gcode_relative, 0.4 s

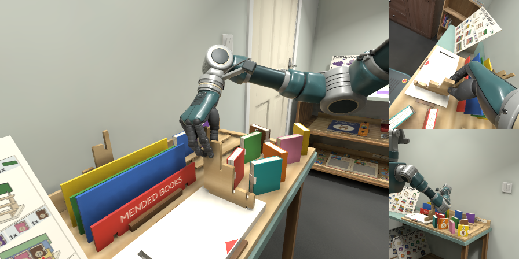R 485 -38 152, -21 2 -98, 11 99 0, 5, tips 16 34 125, 25 53 126, 7 55 126, -10 43 56, -22 42 51. Base. Camera 219 344 373, 59 -74 -34, -79 -61 -5

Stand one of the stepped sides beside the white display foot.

G91 G1 X2.6 Y0.1 Z-8.9 A0.1 B1.5 C0.0 S0.0
